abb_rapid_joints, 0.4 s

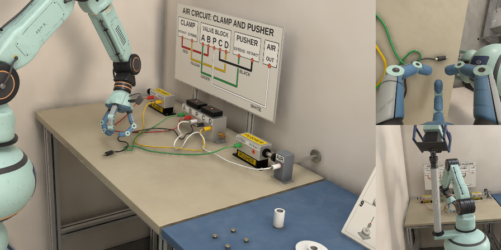R joints -13 35 107 158 -64 44, 349 9 53, -40 -42 -81, -90 31 29, 28, tips 0 -22 132, 19 11 132, -19 11 133. Torso joints 278. Base. Camera -341 -1431 671, 53 78 -34, 83 -55 4
MoveAbsJ [-13.4,34.7,107.1,157.9,-63.8,43.7], vmax, fine, tool0;
g_MoveTo 28.2;
Set_thumb [0.0,-22.0,132.5];
Set_index [19.4,11.2,132.3];
Set_middle [-18.9,11.1,132.7];
Set_torso [278.1];
Set_base [0.0,0.0,0.0];

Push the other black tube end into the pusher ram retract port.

MoveAbsJ [-14.9,33.1,115.2,156.4,-58.0,46.8], vmax, fine, tool0;
g_MoveTo 28.4;
Set_thumb [0.0,-21.8,132.2];
Set_index [19.5,11.3,132.3];
Set_middle [-19.0,11.1,132.6];
